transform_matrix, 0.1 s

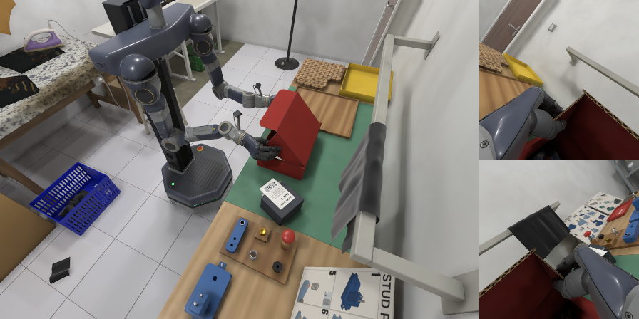R 607 -139 147, 92 37 -10, 38 -90 20, 0, tips 16 40 124, 20 57 127, 4 54 125, -13 56 121, -27 50 109. L 607 141 149, 92 -37 -9, -38 -90 -19, 1, tips 15 -39 124, 22 -55 127, 4 -53 125, -12 -60 121, -28 -49 109. Base. Camera 740 -731 817, -28 56 -78, 90 43 -2
right matrix: 0.018 0.384 0.923 0.607 0.223 -0.902 0.371 -0.139 0.975 0.199 -0.102 0.147; gripper: 0.000; thumb: 0.016 0.040 0.124; index: 0.020 0.057 0.127; middle: 0.004 0.054 0.125; ring: -0.013 0.056 0.121; little: -0.027 0.050 0.109
left matrix: 0.012 -0.384 0.923 0.607 -0.215 -0.903 -0.372 0.141 0.976 -0.194 -0.094 0.149; gripper: 0.001; thumb: 0.015 -0.039 0.124; index: 0.022 -0.055 0.127; middle: 0.004 -0.053 0.125; ring: -0.012 -0.060 0.121; little: -0.028 -0.049 0.109
base: 0.000 0.000 0.000

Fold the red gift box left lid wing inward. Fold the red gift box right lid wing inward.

right matrix: 0.007 0.403 0.915 0.606 0.227 -0.892 0.391 -0.137 0.974 0.205 -0.098 0.140; thumb: 0.014 0.048 0.120; index: 0.020 0.041 0.121; middle: 0.004 0.052 0.124
left matrix: 0.010 -0.406 0.914 0.607 -0.224 -0.892 -0.393 0.136 0.974 -0.201 -0.100 0.141; gripper: 0.000; thumb: 0.014 -0.050 0.121; index: 0.020 -0.039 0.121; middle: 0.004 -0.052 0.124
